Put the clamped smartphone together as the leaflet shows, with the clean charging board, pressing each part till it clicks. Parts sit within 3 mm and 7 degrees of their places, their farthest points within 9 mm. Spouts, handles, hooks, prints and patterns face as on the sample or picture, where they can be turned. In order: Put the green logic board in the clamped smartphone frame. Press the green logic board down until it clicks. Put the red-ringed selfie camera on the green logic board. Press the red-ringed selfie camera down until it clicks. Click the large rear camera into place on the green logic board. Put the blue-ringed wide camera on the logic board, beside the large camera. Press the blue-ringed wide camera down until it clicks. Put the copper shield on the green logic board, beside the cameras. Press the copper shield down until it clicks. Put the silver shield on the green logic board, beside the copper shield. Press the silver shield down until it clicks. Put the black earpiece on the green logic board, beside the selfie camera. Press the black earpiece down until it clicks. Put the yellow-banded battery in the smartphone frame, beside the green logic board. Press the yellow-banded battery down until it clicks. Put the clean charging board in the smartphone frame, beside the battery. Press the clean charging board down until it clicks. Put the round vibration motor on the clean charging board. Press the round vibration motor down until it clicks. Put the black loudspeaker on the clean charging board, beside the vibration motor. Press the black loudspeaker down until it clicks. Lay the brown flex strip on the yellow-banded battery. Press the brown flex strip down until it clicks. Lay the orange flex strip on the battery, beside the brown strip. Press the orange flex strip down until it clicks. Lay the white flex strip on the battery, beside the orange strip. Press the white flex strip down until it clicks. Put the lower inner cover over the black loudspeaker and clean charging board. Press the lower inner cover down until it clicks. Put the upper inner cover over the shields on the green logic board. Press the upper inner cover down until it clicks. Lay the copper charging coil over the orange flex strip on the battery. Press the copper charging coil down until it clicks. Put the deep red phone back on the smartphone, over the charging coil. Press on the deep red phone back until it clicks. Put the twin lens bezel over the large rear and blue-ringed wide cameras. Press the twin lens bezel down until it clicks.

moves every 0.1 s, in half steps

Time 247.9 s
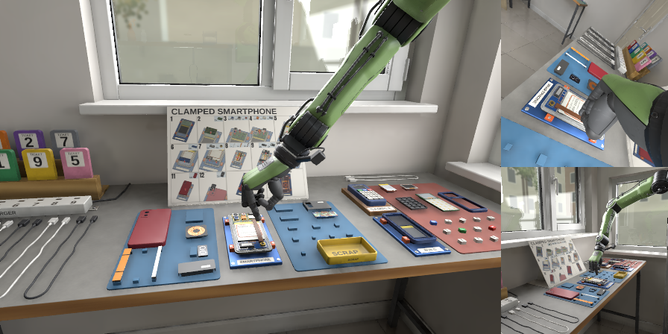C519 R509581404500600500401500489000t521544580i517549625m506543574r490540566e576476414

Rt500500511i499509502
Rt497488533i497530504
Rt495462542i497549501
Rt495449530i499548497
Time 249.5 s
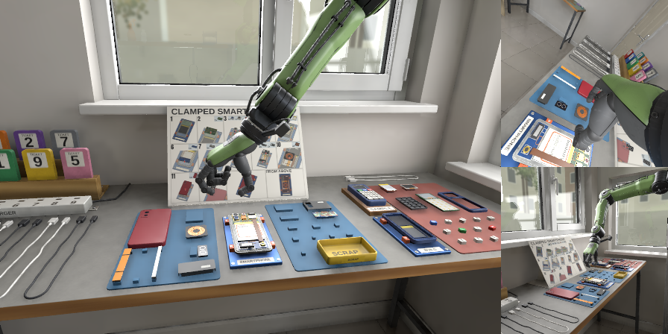C519 R488565399499600500401499488030t516514610i517576608m506543574r490540566e558462417

R428440479t501512494i501491499
R428440479500498503500t501510498i501490500
R427440481t501510500i501495500
R427440481t500502500i500499499
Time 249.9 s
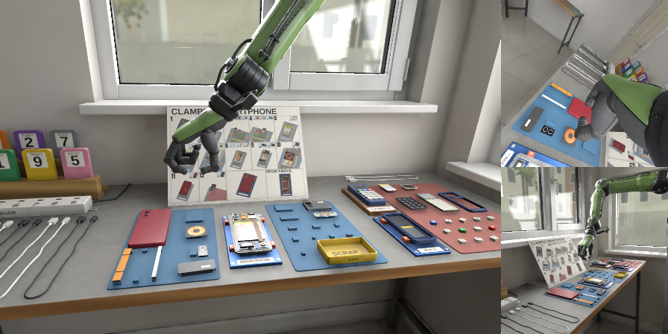C519 R472552394498600500401498487013t517527607i518566608m506543574r490540566e542449414

R427442481t499497499i500497498m500500498r500500499
R427442481499498502500t500500499i500498500m500501500r500499500
R427440481t500503500m500500501r500500501
R427440481t501504500m500500501r500500501
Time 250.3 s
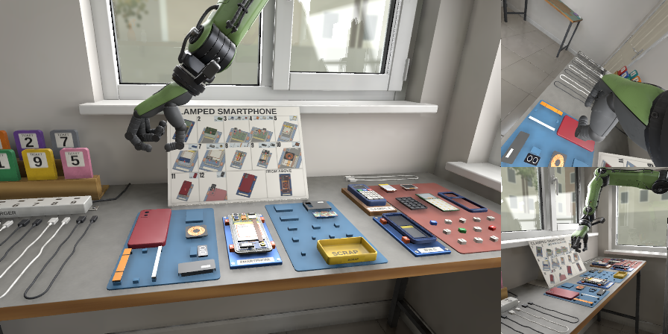C519 R456540390498600500401498486011t517528606i518565608m506543574r490540566e527437407

R430440480500500503500t500500499i500498500
R436444482t500502499i500496499m500500498r500500498
R444450486t500499500i500499500m500501500r500500499
R457460488t500503500i500498499m500500499r500500499
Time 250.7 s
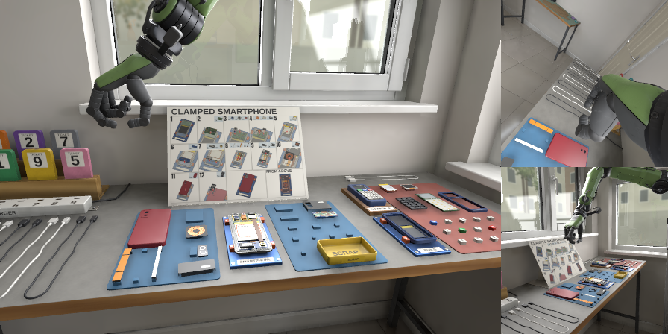C519 R442528386497600500401497486010t517529606i518562607m506544573r490540565e517427398

R470470490t501501501i500502501m500500501r500500501
R485484496i500502500
R496494499
hold
hold
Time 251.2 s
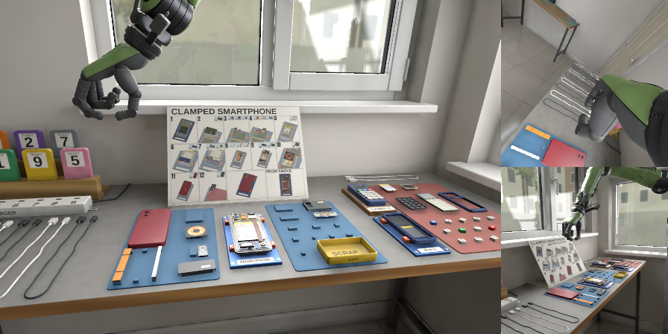C519 R439526385497600500401497486009t518530607i518564607m506543574r490540566e514425394

R501502498
R500508500e503510502
R500518500e503520502
R500528500e503530502
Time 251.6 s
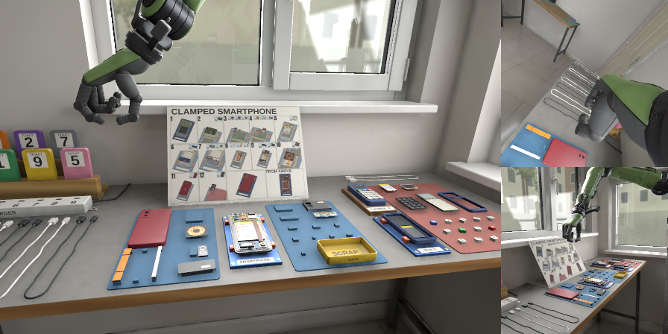C519 R439528385497600500401497486009t518530607i518564607m506543574r490540566e514427395

R500536500e500536500
R500546500e497540498
R498554499e494546495
R498554499e494546495
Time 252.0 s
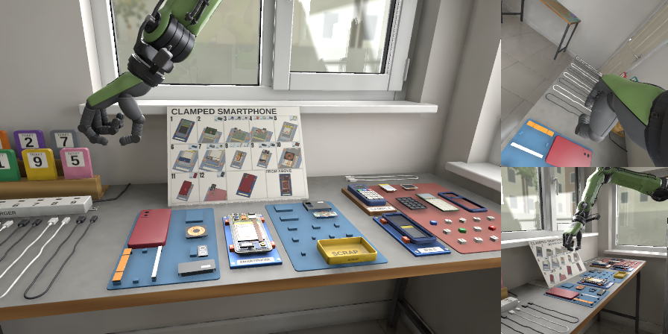C519 R440537386497600500401497486009t518530607i518564607m506543574r490540566e514436394

R498546499499498502500e500544500
R500546500e502544501
R500546500e500544500
R497548500e498544499
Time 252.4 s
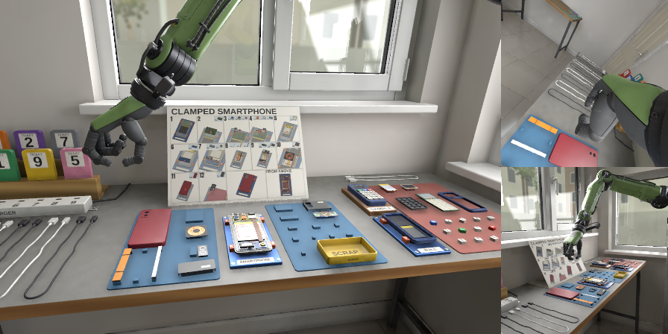C519 R440549386497600500401497486009t518530607i518564607m506543574r490540566e514446394

R497548500e498544499
R498548499e500544500
R498546499e500544500
R498544499e500544500
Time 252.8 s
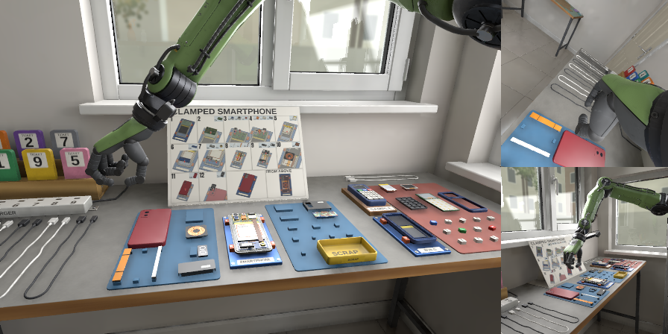C519 R440558385497600500401497486009t518530607i518564607m506543574r490540566e513456394

R498546499e500544500
R500548500e498544499
R499548502e500544500
R499548502e500544500
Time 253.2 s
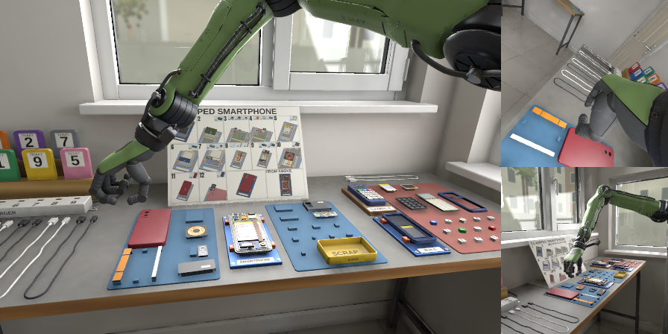C519 R440568386497600500401497486009t518530607i518564607m506544574r490540566e514466394

R498546499e500544500
R498548499e498544499
R498546499e498544499
R498546499e500544500
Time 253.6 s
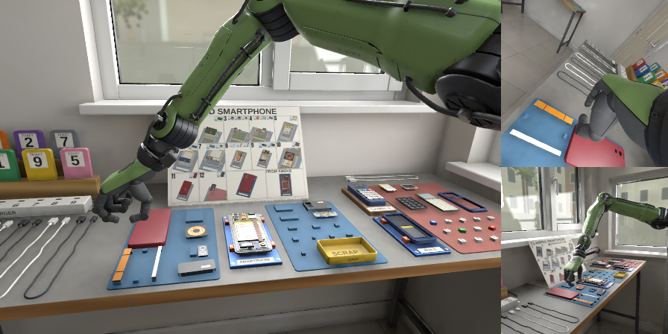C519 R440578385497600500401497486009t518530607i518564607m506543574r490540566e514476394

R498544499e502544501
R499538502e505542504
R499528502e506536505
R500518500e503522502
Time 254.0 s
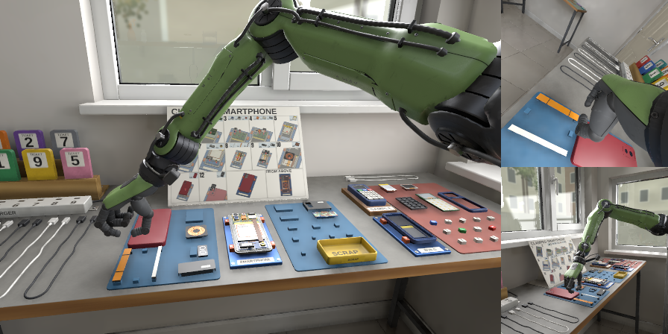C519 R439585386497600500401497486009t518530607i518564607m506543574r490540566e514485395

hold
hold
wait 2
R500500500
R498498499
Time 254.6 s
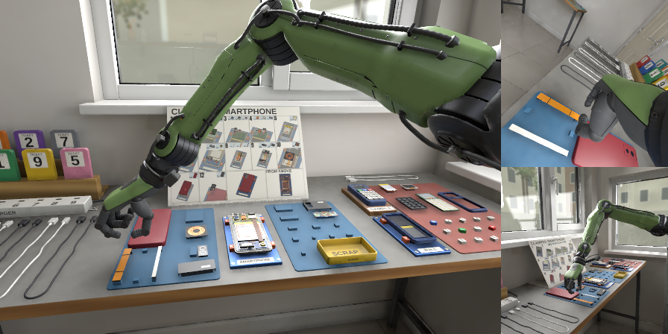C519 R439586386496600500401496486009t518530607i518564607m506543574r490540566e514486395

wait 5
R500500500
hold
hold
R500502500
R500510500e502512501
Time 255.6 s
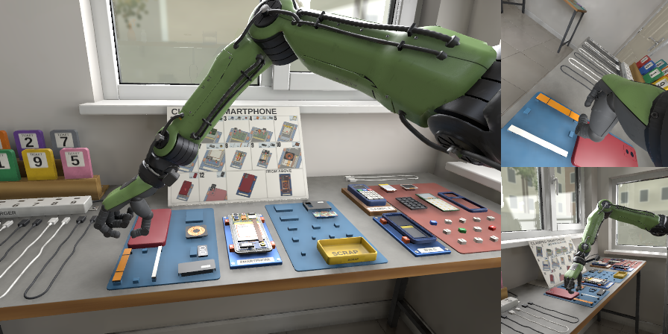C519 R439586386497600500401496486009t518530607i518564607m506543574r490540566e514486395

R500526500e502528501
R500538500e502540501
R500540500e500540500
R500528500e500530500
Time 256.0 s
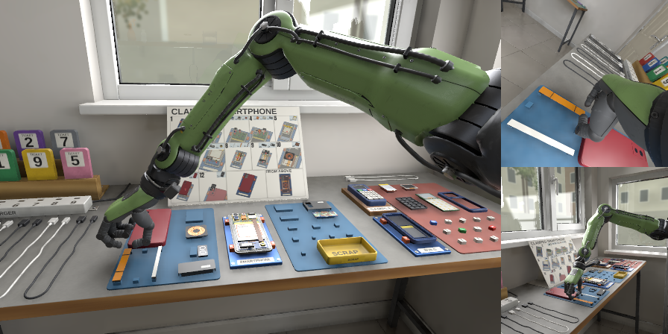C519 R439593386496600500401496486009t518530607i518564607m506543574r490540566e514493395

R500512500e500514500
hold
hold
hold
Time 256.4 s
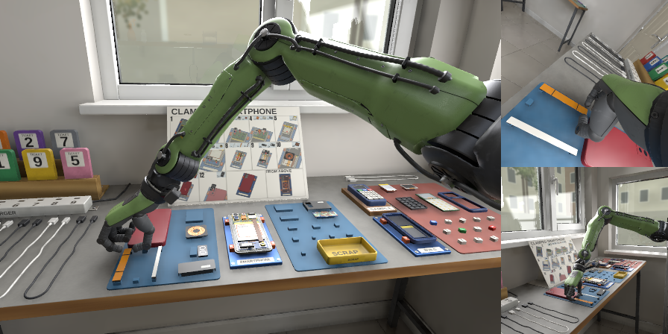C519 R439595386496600500401496486009t518530607i518564607m506543574r490540566e514494395

Rt500501500
Rt499505500i500495501
hold
Ri501495500
Ri501494500
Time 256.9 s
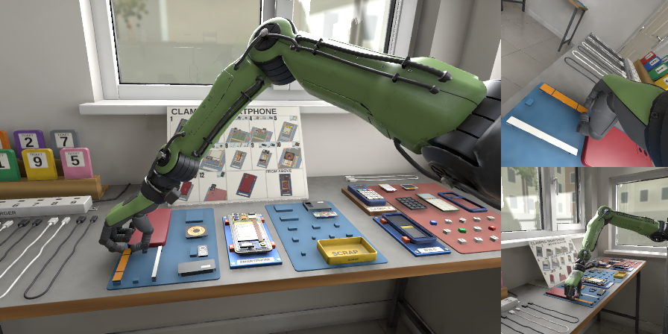C519 R439595386496600500401496486002t517534607i518560609m506543574r490540566e514494395

Rt500497499i500499499
Rt500500499i500497498m500500499r500500499
Rt501502498i501497497m500500497r500500497
Rt501504498i501495498
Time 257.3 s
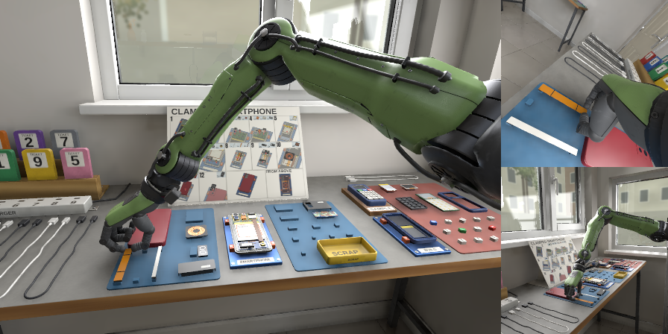C519 R439595386496600500401496486003t518533606i519558608m506544572r490540564e514494395

Rm500500497r500500497
Rm500500497r500500497
Rt500504498m500500497
Rm500500497r500500497
